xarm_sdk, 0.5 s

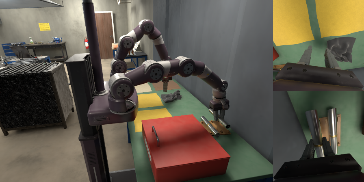R 646 -109 80, 17 1 -99, -98 5 -17, 30. L 408 228 159, 0 1 -100, 36 93 0, 44. Base. Camera 57 -844 631, 10 91 -40, 99 -13 -4
right.set_servo_cartesian([645.7, -109.1, 79.7, -170.5, 0.9, -92.8])
right.set_gripper_position(270)
left.set_servo_cartesian([408.0, 227.8, 159.1, 179.8, -0.2, 159.0])
left.set_gripper_position(400)
base.move(0.0, 0.0, 0.0)

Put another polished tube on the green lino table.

right.set_servo_cartesian([621.6, -121.3, 115.5, -171.2, 0.7, -92.8])
right.set_gripper_position(0)
left.set_servo_cartesian([419.7, 217.9, 159.3, 179.6, 0.6, 152.3])
base.move(0.0, 0.1, 0.0)
